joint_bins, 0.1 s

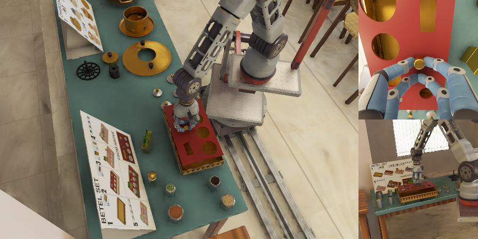R joints 38 25 114 7 39 19, 698 -294 115, 8 4 -100, 45 -89 0, 12, tips 18 -12 145, 18 17 145, -18 4 146, -18 -5 146. Torso joints 380. Base. Camera 1305 -248 1105, -53 -6 -84, -17 99 3

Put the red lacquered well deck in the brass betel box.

128 129 129 128 126 128 0 128 128 128 128 128 128 128 128 128 128 128 128 128 128 128 128
